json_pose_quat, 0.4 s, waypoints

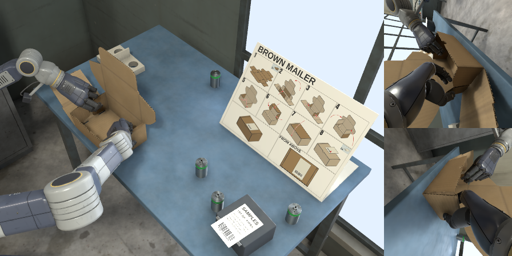R 621 -101 843, 64 2 -77, -3 100 0, 3, tips 17 43 122, 22 62 123, 7 62 123, -10 44 56, -22 42 51. L 612 98 873, 63 4 -78, -3 100 3, 26, tips 15 -26 124, 23 -66 125, 6 -67 125, -10 -42 59, -22 -41 54. Base. Camera 185 -862 1864, 45 49 -75, 74 -67 0
{"right": {"position": [0.621, -0.101, 0.843], "rotation": [0.342, -0.012, 0.939, 0.005], "gripper": 0.003, "thumb": [0.017, 0.043, 0.122], "index": [0.022, 0.062, 0.123], "middle": [0.007, 0.062, 0.123], "ring": [-0.010, 0.044, 0.056], "little": [-0.022, 0.042, 0.051]}, "left": {"position": [0.612, 0.098, 0.873], "rotation": [0.332, -0.010, 0.943, 0.018], "gripper": 0.026, "thumb": [0.015, -0.026, 0.124], "index": [0.023, -0.066, 0.125], "middle": [0.006, -0.067, 0.125], "ring": [-0.010, -0.042, 0.059], "little": [-0.022, -0.041, 0.054]}, "base": [0.000, 0.000, 0.000]}

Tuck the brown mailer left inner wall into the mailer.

{"right": {"position": [0.621, -0.101, 0.829], "rotation": [0.335, -0.013, 0.942, 0.005], "gripper": 0.000, "thumb": [0.021, 0.076, 0.102], "index": [0.021, 0.054, 0.120], "middle": [0.005, 0.047, 0.117], "ring": [-0.011, 0.043, 0.056]}, "left": {"position": [0.603, 0.097, 0.890], "rotation": [0.299, -0.009, 0.954, 0.018], "gripper": 0.029, "thumb": [0.015, -0.024, 0.125], "index": [0.024, -0.068, 0.125], "middle": [0.006, -0.069, 0.125], "ring": [-0.010, -0.041, 0.065], "little": [-0.021, -0.039, 0.059]}}
